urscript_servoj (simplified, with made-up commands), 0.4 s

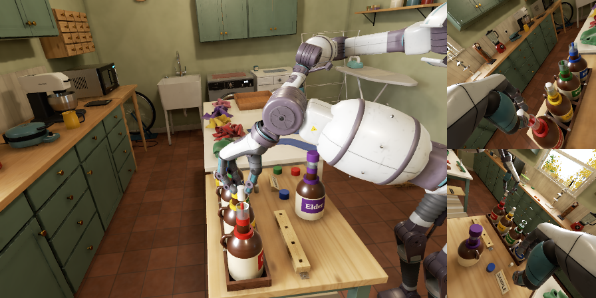R joints 84 63 -76 121 66 -61 30, 620 -199 318, 0 0 -100, 87 50 0, 41, tips 22 27 153, 34 89 155, 9 88 154. L joints 67 31 -38 75 56 -73 -7, 874 228 283, 0 0 -100, -87 50 0, 11, tips 21 -41 153, 34 -71 155, 9 -75 154. Torso joints 554. Camera 925 804 664, -2 -91 -42, -100 6 -8
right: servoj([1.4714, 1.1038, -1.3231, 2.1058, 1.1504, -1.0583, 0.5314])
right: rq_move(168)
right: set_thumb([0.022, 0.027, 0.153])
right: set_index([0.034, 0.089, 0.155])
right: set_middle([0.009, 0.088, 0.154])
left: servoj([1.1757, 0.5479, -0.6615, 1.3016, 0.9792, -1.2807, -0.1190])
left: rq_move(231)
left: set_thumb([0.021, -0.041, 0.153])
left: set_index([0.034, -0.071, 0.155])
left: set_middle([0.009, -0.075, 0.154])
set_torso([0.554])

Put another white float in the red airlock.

left: servoj([1.1693, 0.5480, -0.6567, 1.2999, 0.9851, -1.2733, -0.1218])
left: rq_move(255)
left: set_thumb([0.022, -0.049, 0.152])
left: set_index([0.033, -0.066, 0.154])
left: set_middle([0.009, -0.072, 0.153])
